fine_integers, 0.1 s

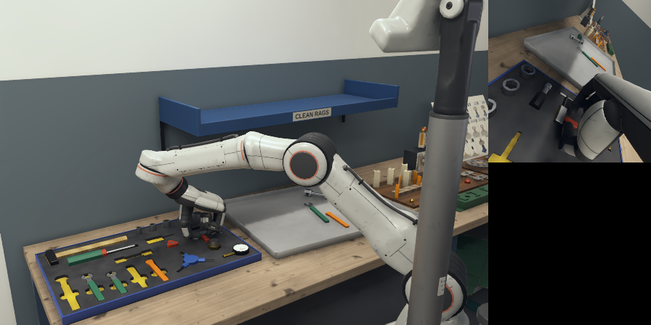R 618 304 840, 2 -4 -100, 12 -99 4, 6, tips 25 47 154, 25 86 156, 9 64 89, -14 61 80, -31 60 73. Base. Camera -526 694 1436, 87 -39 -29, -41 -91 -1
61796,30397,84038,30929,1935,292,645,2470,4693,15396,2515,8555,15638,903,6381,8932,-1433,6055,7964,-3125,5957,7251,0,0,0

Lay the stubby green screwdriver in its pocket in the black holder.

61890,30009,84559,30917,2061,270,2272,2370,3460,15557,2339,9755,15649,903,6104,10047,-1430,5822,8751,-2979,5554,7929,0,12,-1
